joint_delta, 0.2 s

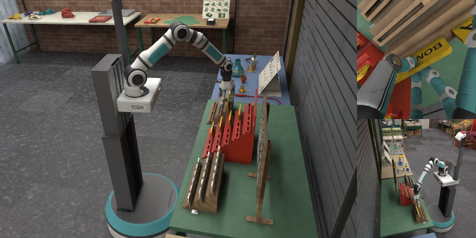R joints -29 46 89 -5 40 38, 606 287 168, 10 -1 -99, 99 -9 10, 5, tips 0 -11 146, 106 -35 135, 6 8 147, -6 8 146, -107 -35 134. Torso joints 796. Base. Camera 569 -1501 1144, -15 83 -54, 99 15 -5

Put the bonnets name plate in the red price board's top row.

R500489503501507499495t500513492i494502504m493490493r507490493l506502505 B500500500
